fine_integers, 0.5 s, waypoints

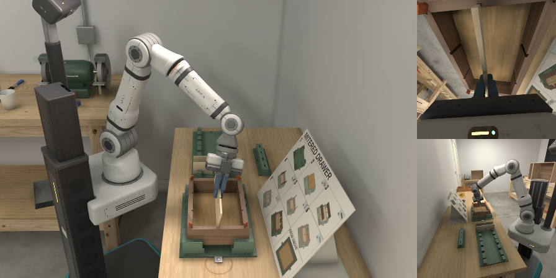R 150 -491 957, -40 -20 -89, 78 -59 -21, 5. Camera -509 -1266 1717, 55 68 -48, 78 -62 1
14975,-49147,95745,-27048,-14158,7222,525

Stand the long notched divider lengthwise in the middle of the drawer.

15064,-49184,95459,-27692,-14295,6858,39
